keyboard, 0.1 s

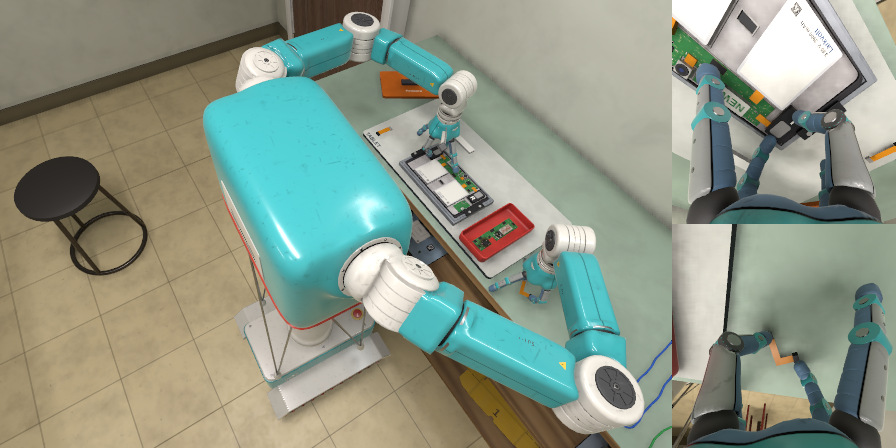R 484 871 365, 8 100 -1, 6 -2 -100, 39, tips 0 -26 123, 88 0 115, 0 26 124, -89 0 114. L 308 844 764, 1 100 1, -86 1 -52, 30, tips 0 22 122, 84 0 118, 0 -22 123, -77 0 121. Base. Camera 889, 2 85 52, 100 -3 0

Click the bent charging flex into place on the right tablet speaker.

R> a1 r2 x15 index -1 0 1 ring 1 0 1 L> x15 index 1 0 -1 ring 1 0 0
